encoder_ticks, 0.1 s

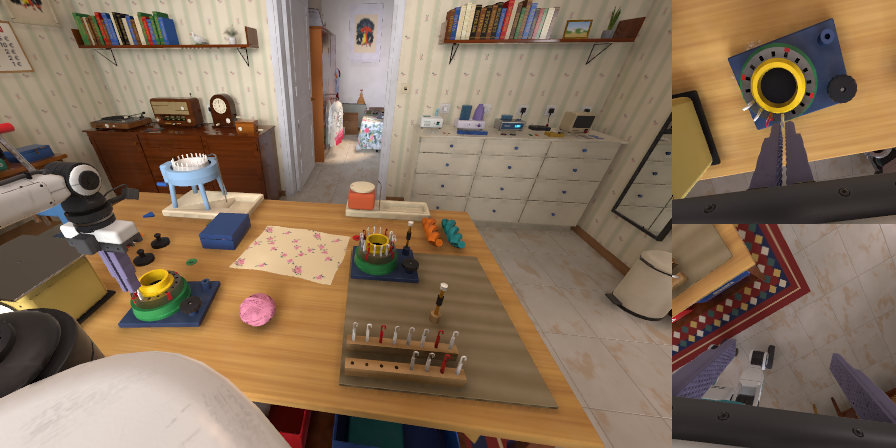R joints 130 46 -101 92 -62 107 -132, 432 -251 384, 0 0 -100, 0 -100 0, 128. L joints 91 124 -93 85 90 -88 -4, 108 716 129, 0 0 -100, 58 -81 0, 6. Torso joints 378. Base. Head 46 32. Camera 133 64 570, 59 61 -52, 72 -70 0
3523,2571,903,3098,1347,3263,547,128,3079,3464,992,3011,3069,1051,2000,6,378,0,0,2048,2568,2407

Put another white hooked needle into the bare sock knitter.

3520,2573,901,3103,1346,3259,548,128,3087,3465,1031,3063,3062,1006,2039,22,381,0,0,2048,2567,2408
